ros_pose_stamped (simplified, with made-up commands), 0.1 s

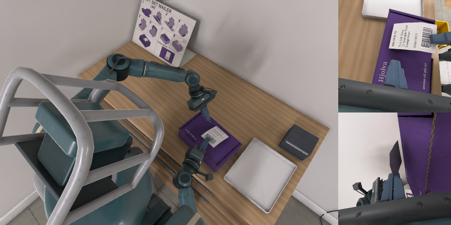R 442 -59 971, 98 16 -10, -9 -1 -100, 0. L 535 11 972, -7 -58 -82, -99 13 -1, 0. Base. Camera 46 -220 1811, 39 38 -84, 68 -74 -2
right_pose: {position: {x: 0.4422, y: -0.0594, z: 0.9707}, orientation: {x: -0.562, y: 0.482, z: -0.436, w: 0.512}}
right_gripper: {position: 0.0003}
left_pose: {position: {x: 0.5352, y: 0.0108, z: 0.9717}, orientation: {x: 0.626, y: -0.718, z: 0.203, w: 0.226}}
left_gripper: {position: 0.0000}
base: {forward: 0.0000, left: 0.0000, turn_left: 0.000}

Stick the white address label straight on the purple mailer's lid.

right_pose: {position: {x: 0.4422, y: -0.0594, z: 0.9602}, orientation: {x: -0.562, y: 0.482, z: -0.436, w: 0.512}}
right_gripper: {position: 0.0000}
left_pose: {position: {x: 0.5347, y: 0.0068, z: 0.9707}, orientation: {x: 0.626, y: -0.718, z: 0.203, w: 0.226}}
left_gripper: {position: 0.0001}
base: {forward: -0.0001, left: 0.0002, turn_left: 0.000}
